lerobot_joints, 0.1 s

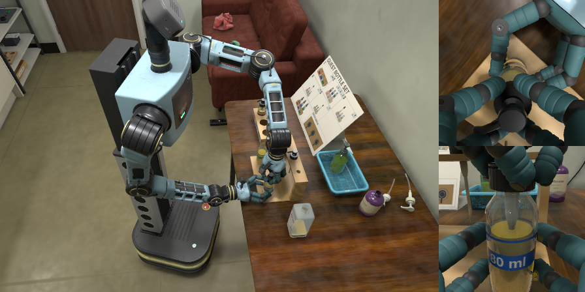R joints -20 -2 -19 84 -19 22 100, 452 -29 53, 91 42 -4, 42 -91 -1, 34, tips 19 -25 130, 19 25 130, -19 24 130, -19 -26 131. L joints 84 7 -107 79 -92 71 -137, 458 -27 125, 0 -2 -100, -87 49 -1, 5, tips 22 9 130, 19 -13 130, -19 -5 127, -19 7 129. Torso joints 709. Base. Camera 426 -781 1132, -15 64 -75, 97 23 0
{"right_j1.pos": -19.7, "right_j2.pos": -1.5, "right_j3.pos": -18.8, "right_j4.pos": 84.1, "right_j5.pos": -18.9, "right_j6.pos": 22.4, "right_j7.pos": 100.1, "right_grip.pos": 31, "right_thumb_x.pos": 19.5, "right_thumb_y.pos": -25.3, "right_thumb_z.pos": 130.2, "right_index_x.pos": 18.6, "right_index_y.pos": 25.2, "right_index_z.pos": 130.1, "right_middle_x.pos": -18.6, "right_middle_y.pos": 24.2, "right_middle_z.pos": 130.0, "right_ring_x.pos": -18.6, "right_ring_y.pos": -26.3, "right_ring_z.pos": 131.4, "left_j1.pos": 84.1, "left_j2.pos": 7.2, "left_j3.pos": -106.5, "left_j4.pos": 78.5, "left_j5.pos": -92.4, "left_j6.pos": 71.1, "left_j7.pos": -136.8, "left_grip.pos": 5, "left_thumb_x.pos": 21.9, "left_thumb_y.pos": 8.8, "left_thumb_z.pos": 129.8, "left_index_x.pos": 18.6, "left_index_y.pos": -12.9, "left_index_z.pos": 130.4, "left_middle_x.pos": -18.6, "left_middle_y.pos": -5.0, "left_middle_z.pos": 127.5, "left_ring_x.pos": -18.6, "left_ring_y.pos": 6.6, "left_ring_z.pos": 128.7, "t1.pos": 709.1, "forward.pos": 0.0, "left.pos": 0.0, "turn_left.pos": 0.0}

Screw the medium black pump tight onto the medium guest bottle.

{"right_j1.pos": -19.1, "right_j2.pos": 0.2, "right_j3.pos": -19.8, "right_j4.pos": 84.3, "right_j5.pos": -19.0, "right_j6.pos": 22.0, "right_j7.pos": 101.2, "right_grip.pos": 17, "right_thumb_x.pos": 18.8, "right_thumb_y.pos": 3.4, "right_thumb_z.pos": 117.6, "right_index_x.pos": 18.6, "right_index_y.pos": -17.2, "right_index_z.pos": 107.0, "right_middle_x.pos": -18.6, "right_middle_y.pos": -17.4, "right_middle_z.pos": 106.3, "right_ring_x.pos": -18.6, "right_ring_y.pos": 18.4, "right_ring_z.pos": 105.9, "left_j1.pos": 84.1, "left_j2.pos": 6.4, "left_j3.pos": -106.8, "left_j4.pos": 77.9, "left_j5.pos": -92.5, "left_j6.pos": 71.7, "left_j7.pos": -135.3, "left_grip.pos": 4, "left_thumb_x.pos": 22.0, "left_thumb_y.pos": 9.3, "left_thumb_z.pos": 129.8, "left_index_x.pos": 18.6, "left_index_y.pos": -14.5, "left_index_z.pos": 130.5, "left_middle_x.pos": -18.6, "left_middle_y.pos": -5.5, "left_middle_z.pos": 127.5, "left_ring_x.pos": -18.6, "left_ring_y.pos": 7.6, "left_ring_z.pos": 129.2, "t1.pos": 709.1, "forward.pos": -0.1, "left.pos": -0.1, "turn_left.pos": 0.0}
